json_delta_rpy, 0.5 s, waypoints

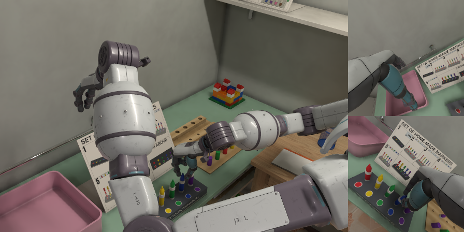R 620 45 131, 3 0 -100, 99 12 3, 6, tips 20 38 153, 25 71 155, 9 56 78. L 752 316 465, 0 0 -100, -100 0 0, 119, tips 22 14 152, 30 -130 154, 6 -130 154. Base. Camera 22 889 1050, 52 -67 -54, -77 -64 6

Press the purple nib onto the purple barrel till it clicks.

{"right": {"position": {"x": 16.7, "y": -45.4, "z": 26.8}, "rotation": {"roll": -0.1, "pitch": 0.0, "yaw": -1.9}, "grip": 0.18, "thumb": {"thumb_x": 0.8, "thumb_y": -8.7, "thumb_z": 0.0}, "index": {"index_x": -2.0, "index_y": 15.6, "index_z": -0.7}, "middle": {"middle_x": 0.0, "middle_y": -1.3, "middle_z": 12.6}}, "left": {"position": {"x": -0.1, "y": 0.1, "z": -0.1}}, "base": {"forward": 0.1, "left": -0.1, "turn_left": 0.0}}
